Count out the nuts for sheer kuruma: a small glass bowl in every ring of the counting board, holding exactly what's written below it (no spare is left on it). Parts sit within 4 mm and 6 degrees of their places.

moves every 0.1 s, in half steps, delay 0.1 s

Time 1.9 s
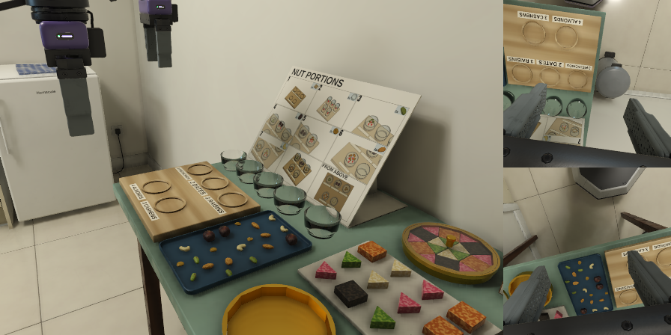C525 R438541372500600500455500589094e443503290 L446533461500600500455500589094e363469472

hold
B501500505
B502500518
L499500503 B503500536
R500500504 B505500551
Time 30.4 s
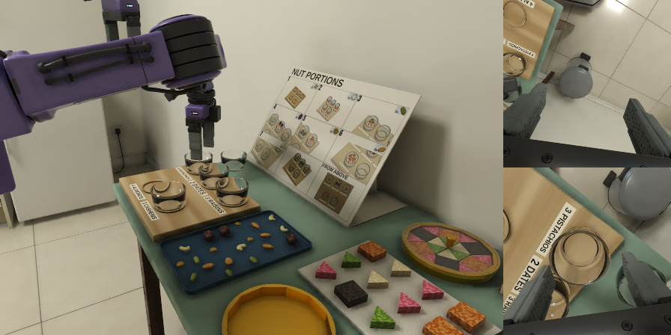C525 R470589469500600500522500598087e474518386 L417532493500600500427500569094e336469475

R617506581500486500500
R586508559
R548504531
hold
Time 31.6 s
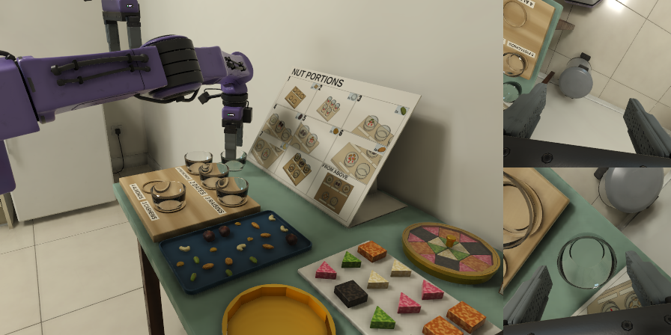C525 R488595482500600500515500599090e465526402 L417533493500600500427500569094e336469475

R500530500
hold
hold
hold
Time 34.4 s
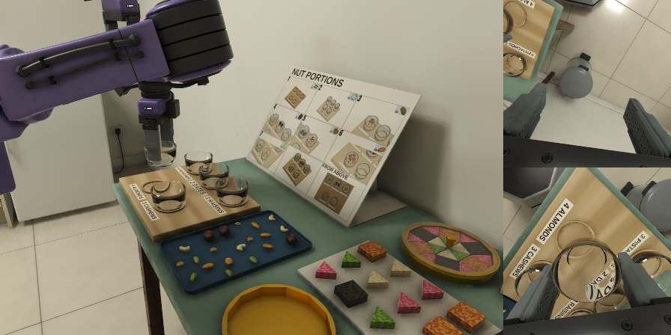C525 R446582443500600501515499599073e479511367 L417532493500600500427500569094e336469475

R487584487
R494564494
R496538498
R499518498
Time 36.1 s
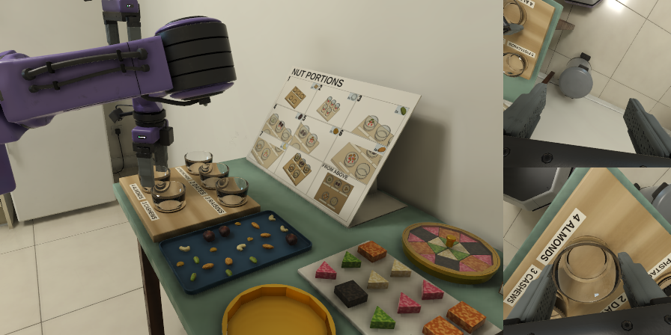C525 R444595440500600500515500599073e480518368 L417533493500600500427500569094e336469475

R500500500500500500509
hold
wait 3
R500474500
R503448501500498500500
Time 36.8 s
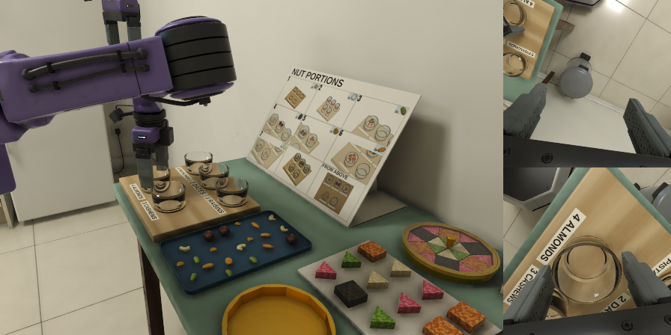C525 R444595440500600500515500599082e480518368 L417533493500600500427500569094e336469475

R519414504500490500500
R541392509500480500500
R583378518500462500500
R616378525500446500512
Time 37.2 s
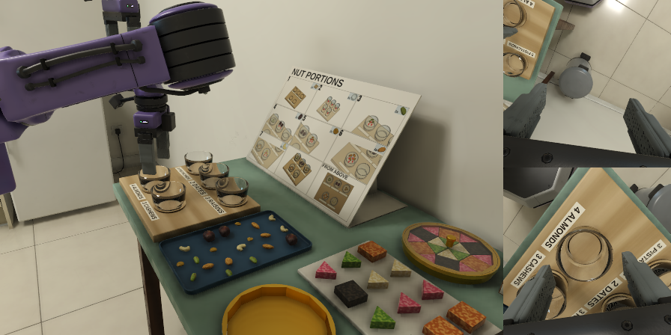C525 R446585441500600500510500599082e479513366 L417533493500600500427500569094e336469475

R632402527500440500500
R623430525499442498500
R587462517499458498500
R549482509
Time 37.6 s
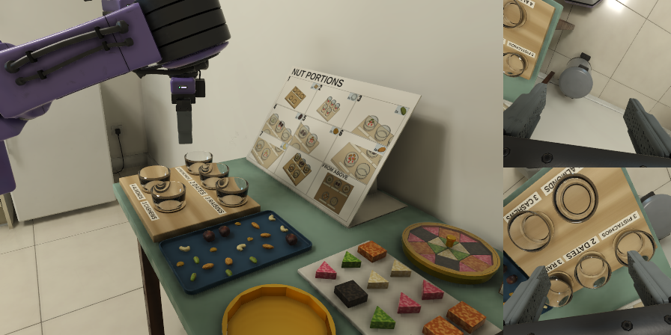C525 R464568445499600500482500598094e478506362 L417533493500600500427500569094e336469475

hold
hold
hold
hold
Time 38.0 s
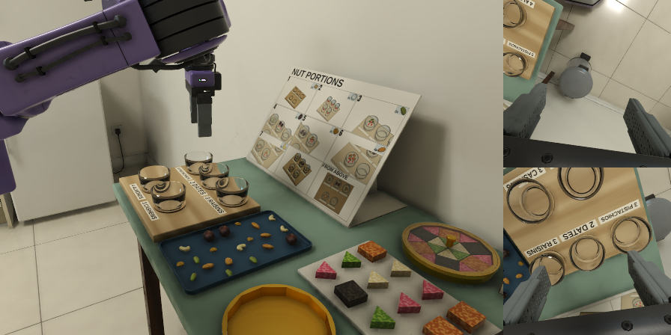C525 R470566446500600500471500596094e477505362 L417532493500600500427500569094e336469475

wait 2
B496500498
B483500492
B468500484
B458501478
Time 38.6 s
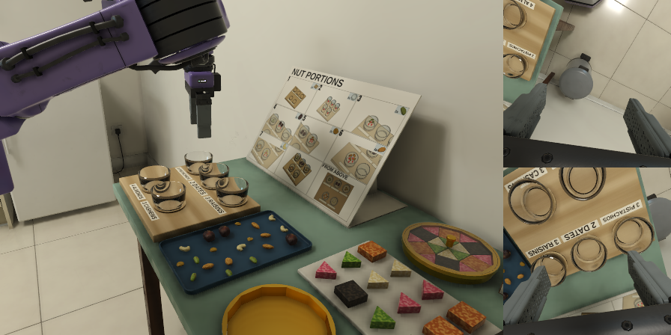C525 R470567444500600499472501596094e475505360 L417533491500600500428500569094e334469473

L492492488 B458501477
B467501483
L504504507 B484500493
hold
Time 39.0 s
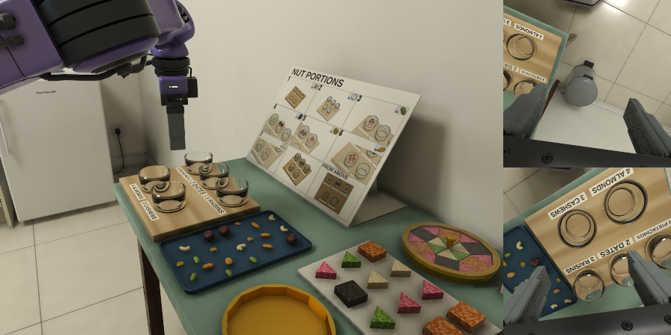C525 R460565423501600501478500598094e462505340 L410531473501600501432500573094e328469462

hold
hold
hold
hold
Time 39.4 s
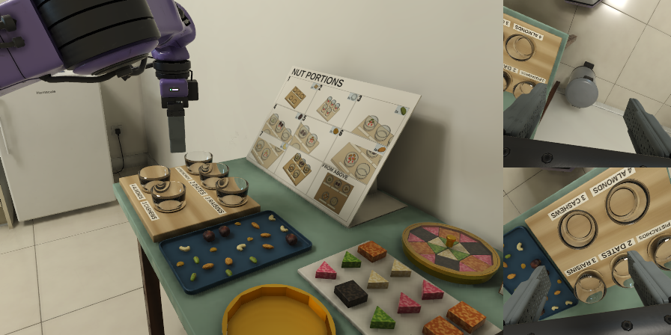C525 R461567424500600500478500598094e461505340 L411533475500600500432500573094e328469461

hold
hold
hold
hold
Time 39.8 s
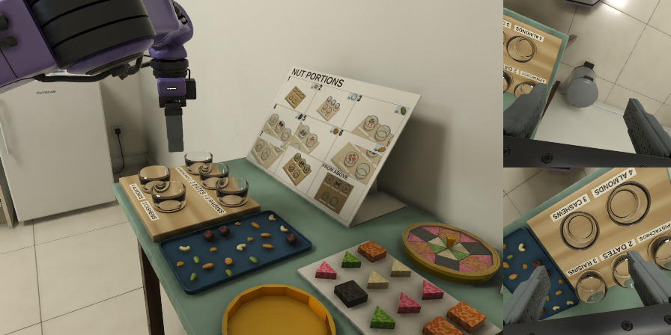C525 R460566424500600500478500598094e461505340 L410533474500600500432500573094e328469461

hold
R512508482500510500460
R532520465500524500460
R559534436500542500460
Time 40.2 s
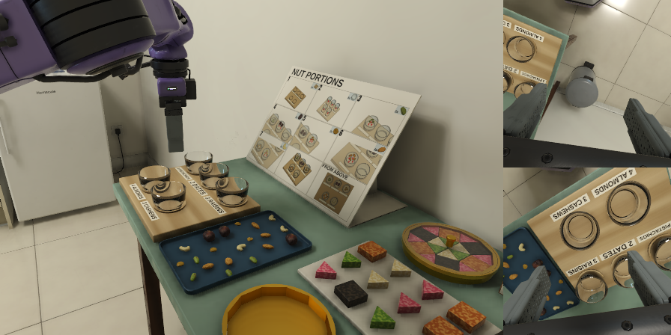C525 R460566423500600500479500598089e461505339 L410532474500600500432500573094e328469461

R578546411500558500466
R592554392500568500500
R599560384500574500500
R602562381500576500500
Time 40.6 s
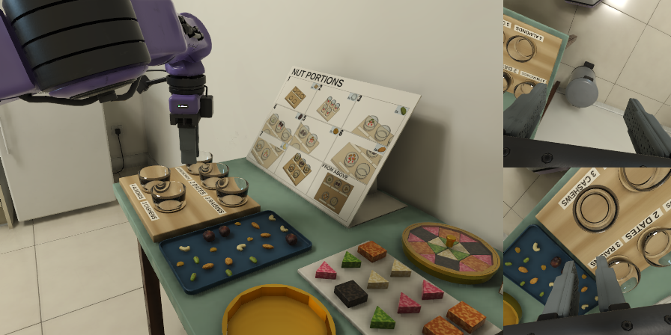C525 R471572411500600500506500600024e462509328 L410533474500600500432500573094e328469461

R604564380500576500500
R602562381500576500500
R598560386500574500500
R583552403499562498500
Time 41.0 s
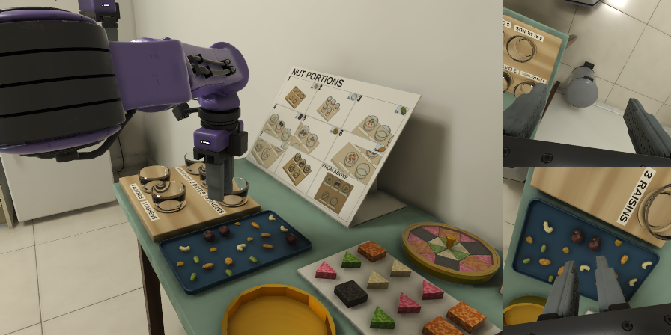C525 R487582393500600501545500589024e460516314 L410533474500600500432500573094e328469461

R564540425499548498500
R539524453497530499500
R520512475
hold
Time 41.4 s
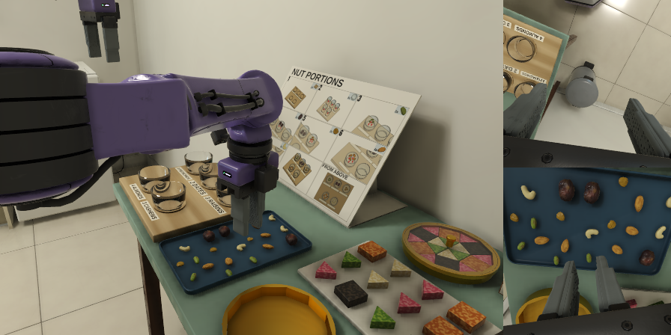C525 R498589380500600500569500572024e459521307 L410532474500600500432500573094e328469461

hold
hold
hold
R499526503500492500493
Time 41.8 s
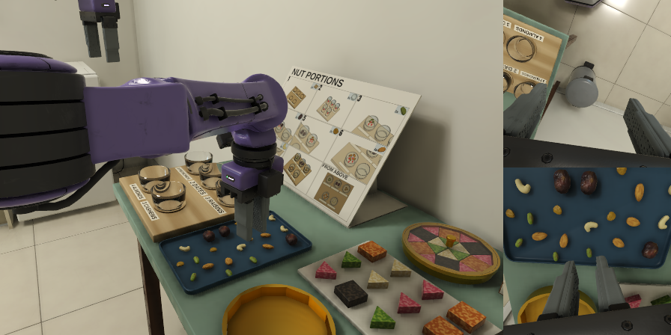C525 R499590378500600500571500570024e458521307 L410532474500600500432500573094e328469461

R500552504500486500500
R499578503500486500500
R501584502
R500566500
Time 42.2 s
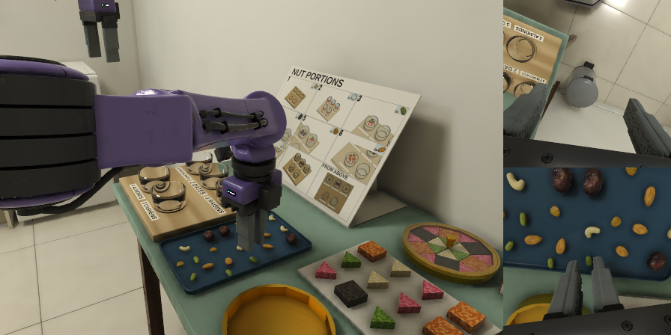C525 R499598379500600499567501574017e459522308 L410532474500600500432500573094e328469461

R500540500502498499500
R500518500
hold
hold
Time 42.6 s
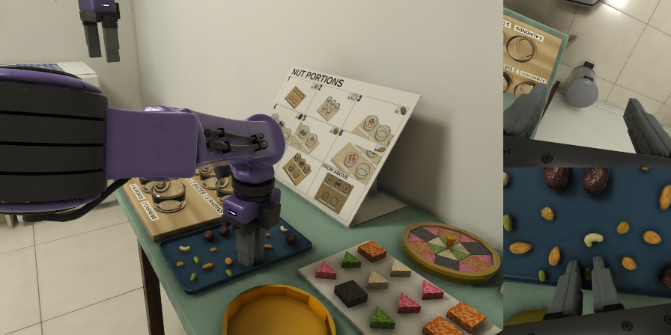C525 R500604379500600500566500575017e460524309 L410532474500600500432500573094e328469461

hold
R500498500
R500496500500500500491
hold
hold
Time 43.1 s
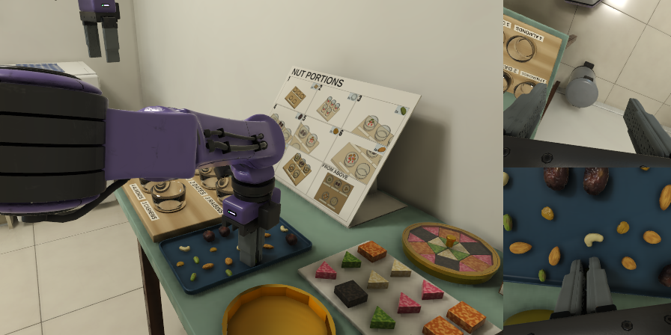C525 R500604379500600500566500575008e460524309 L410533474500600500432500573094e328469461

hold
R498498501500500500497
hold
hold
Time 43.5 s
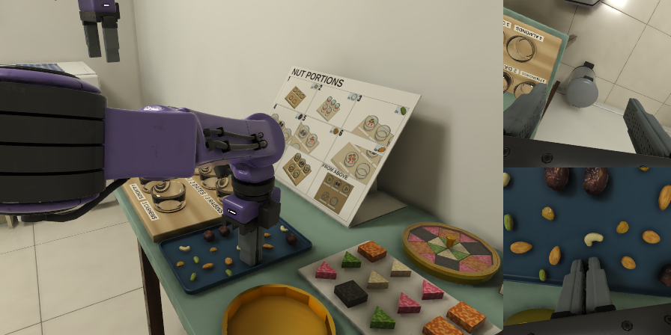C525 R499604379500600500566500575007e460524309 L410533474500600500432500573094e328469461

hold
R500470500
R498438504
R490412525500498500500e498482501
R479404552500496500500
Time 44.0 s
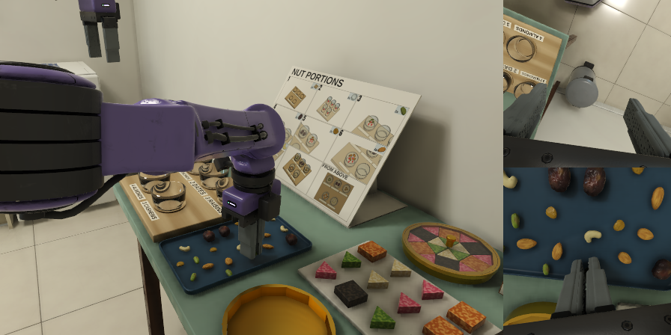C525 R499599379500600500566500575007e460523308 L410533474500600500432500573094e328469461

R465426589500494500500
R452456621500494500500
R443482647498492501500
R437494660500492500500
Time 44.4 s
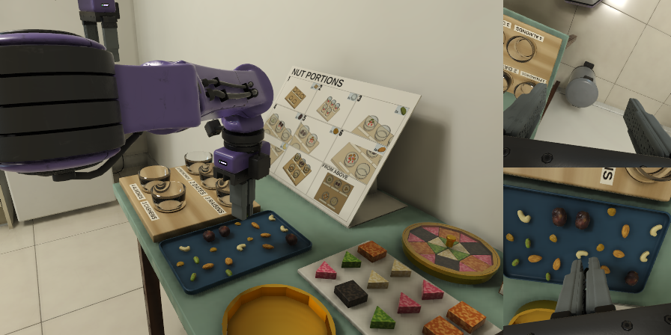C525 R494588393500600500564500577007e461519315 L410532474500600500432500573094e328469461

R432498668500490500500
R431500669502490499500
R430500672502490499500
R430500672503490501500
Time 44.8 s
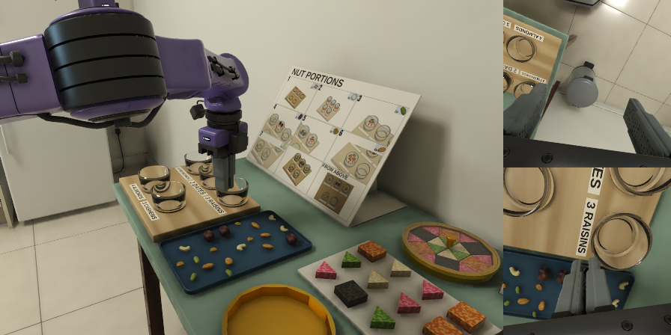C525 R486587415500600499560501580007e464516336 L410533474500600500432500573094e328469461

R431502673503490501500
R432502671503490501500
R435500661502490499500
R439500649502490499500
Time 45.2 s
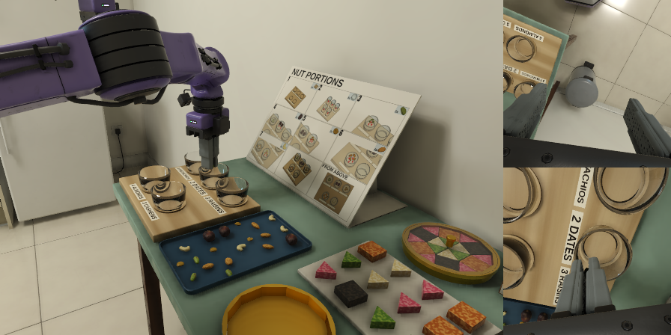C525 R474587445500600499556501583007e460516361 L410533474500600500432500573094e328469461

R452500617
R465504585
R480518551
R493538526
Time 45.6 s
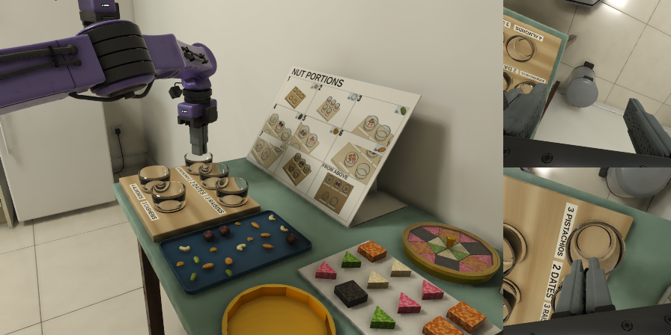C525 R466588463500600499553501585007e450520381 L410533474500600500432500573094e328469461

R499554510502498499500
R502560503
R500548500
R500530500
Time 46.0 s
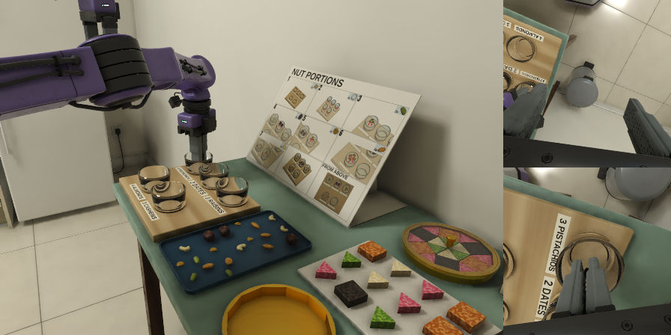C525 R466596465500600500552500586007e448524385 L410533474500600500432500573094e328469461

hold
hold
hold
hold
R500500500500500500507
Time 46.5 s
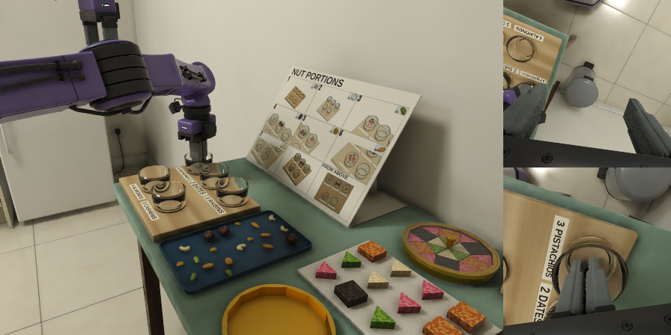C525 R466598465501600500552500586007e448526385 L410533474500600500432500573094e328469461

hold
hold
hold
hold
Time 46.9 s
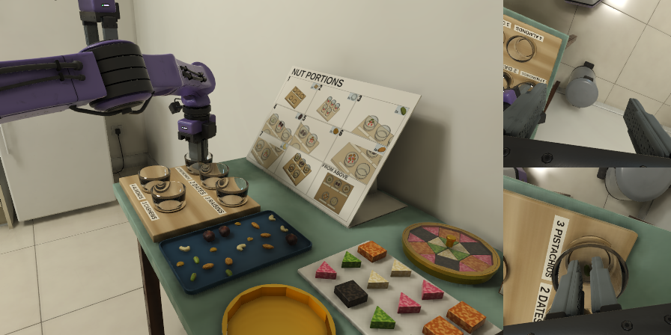C525 R466598465501600500552500586014e448526385 L410533474500600500432500573094e328469461

hold
R500468500
R499436498
R502402492500502500500
R502392477
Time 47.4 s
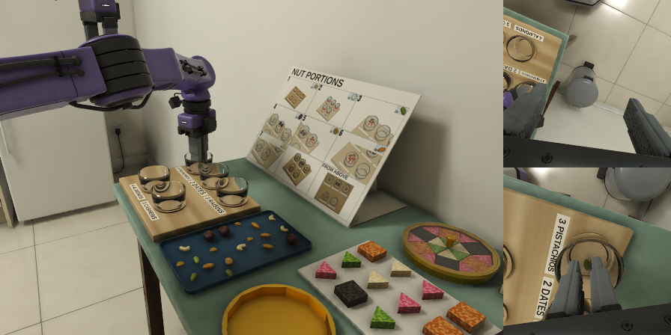C525 R466593465501600500552500586014e448525385 L410533474500600500432500573094e328469461

R506412443500506500500
R510442405500512500500
R516472366501516502500
R519488338499520503509e568476337
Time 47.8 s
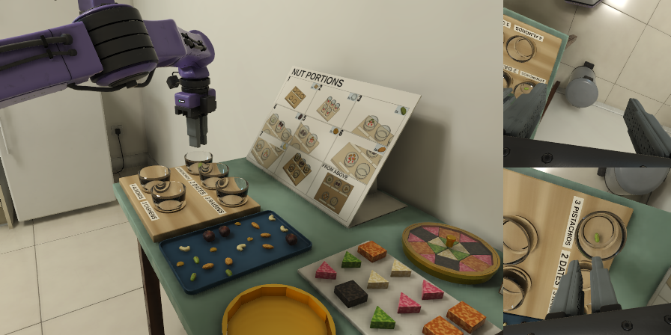C525 R467580456501600500555499583014e452515376 L410533474500600500432500573094e328469461

R520496321499520503500
R518498314498522501500
R519500312498522501500
R519502312498522501500
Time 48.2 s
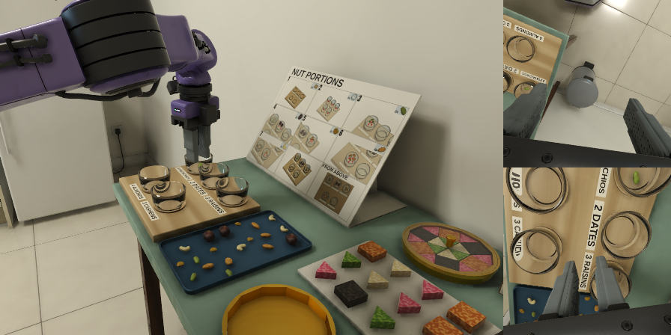C525 R471579429501600501564499577023e462512350 L410533474500600500432500573094e328469461

R519502312498522501500
R517506313497522502500
R517522320497522502500
R514542331497520502500
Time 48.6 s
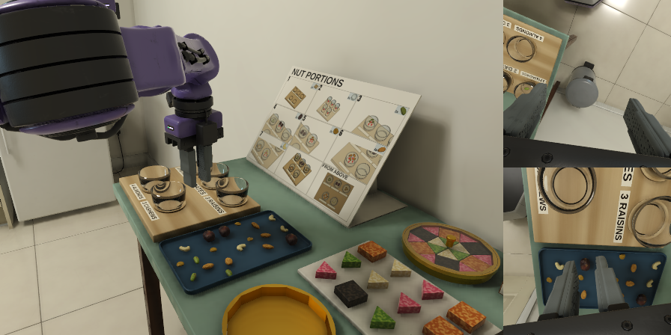C525 R474579400501600501573499569023e462514321 L410532474500600500432500573094e328469461

R511558362498516501500
R507562397498512501500
R505548437
hold
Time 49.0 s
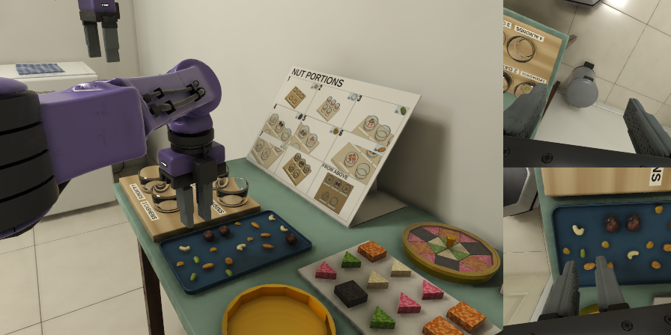C525 R476587379501600501578499562023e455523299 L410532474500600500432500573094e328469461

R500512488498502501500
hold
hold
hold
R502528499500496500494
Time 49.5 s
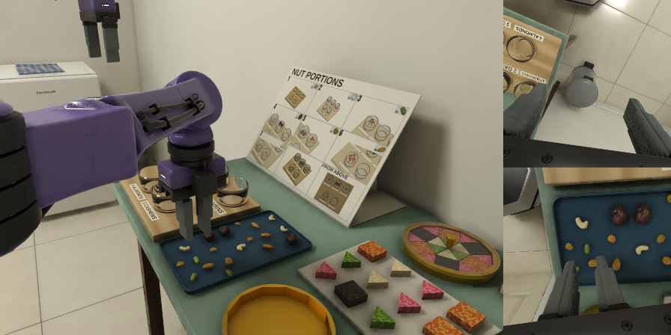C525 R476589377500600500579500561023e453526296 L410533474500600500432500573094e328469461

R503554501500494500500
R503578501
R501582502500496500500
R500566500
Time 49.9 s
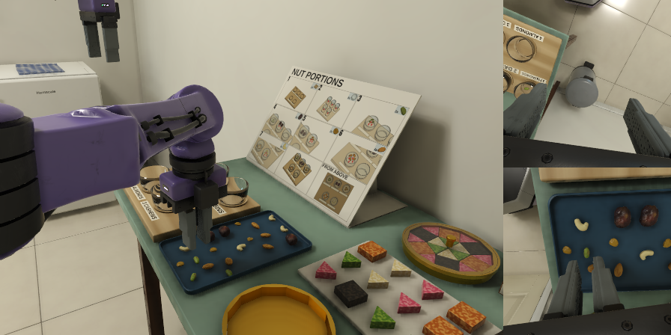C525 R476596377500600500578500563017e454526297 L410532474500600500432500573094e328469461

R499540498
R499518498
hold
hold
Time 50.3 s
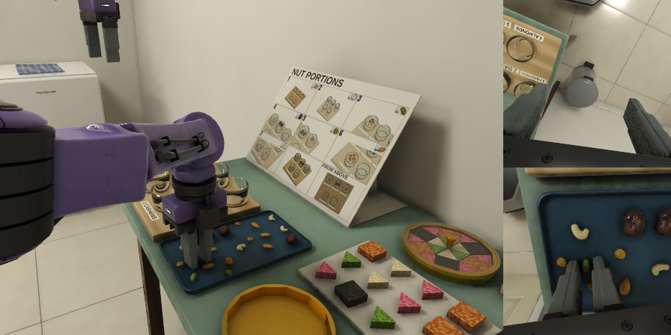C525 R476604377500600500577500564017e455527299 L410533474500600500432500573094e328469461

hold
R500500500500500500490
hold
hold
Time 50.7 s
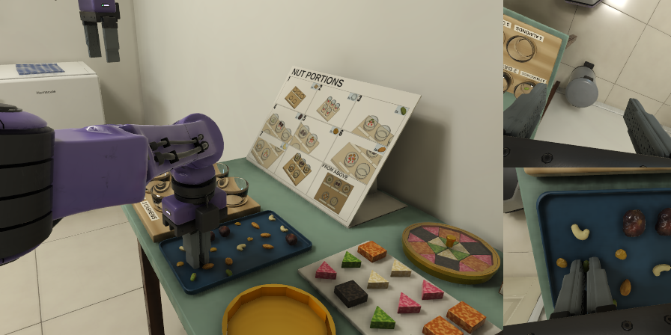C525 R476604377500600500577500564008e455527299 L410533474500600500432500573094e328469461

hold
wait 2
R498470501500500500496
R499440506500498500500
R496412527500494500500
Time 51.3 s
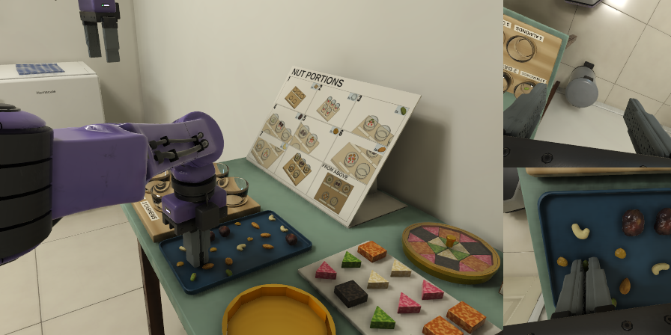C525 R476602377500600500577500564007e455527298 L410533474500600500432500573094e328469461

R492406553500486500508
R486426592500474500500e535452575
R483456625500464500500e545450614
R479482652500458500500e546454642
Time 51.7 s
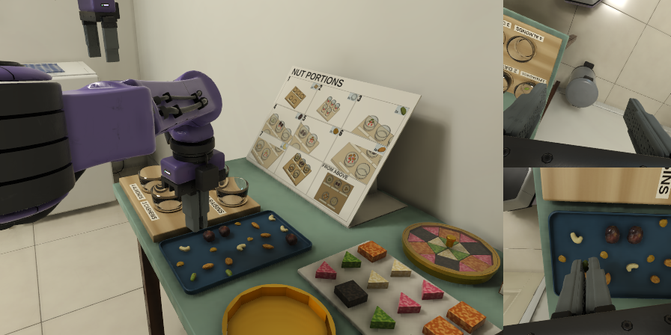C525 R475589385500600500571500570007e456522303 L410532474500600500432500573094e328469461

R476494668500454500500e540464660
R474500677502452499500
R472500680503450501500
R472502680503450501500
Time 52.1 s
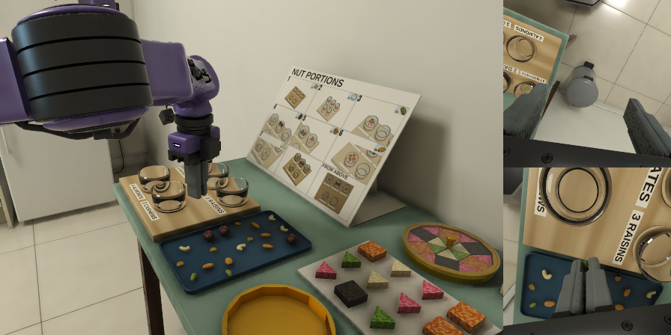C525 R472588411500600499552501585007e463515326 L410533474500600500432500573094e328469461

R472502680503450501500
R473502679503450501500
R473500679503450501500
R474500669502452499500
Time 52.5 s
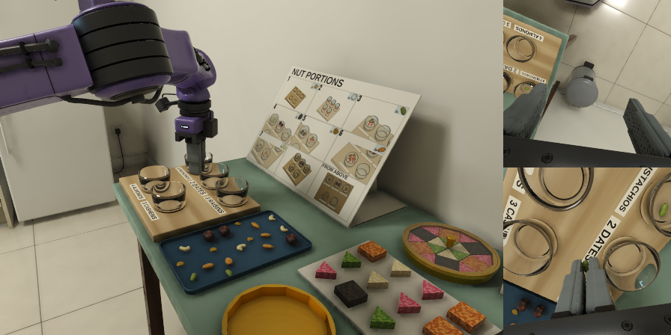C525 R468588439499600499528501596007e462514354 L410533474500600500432500573094e328469461

R477500656503456498500
R481500622503466498500
R487504587503476498500
R494520549
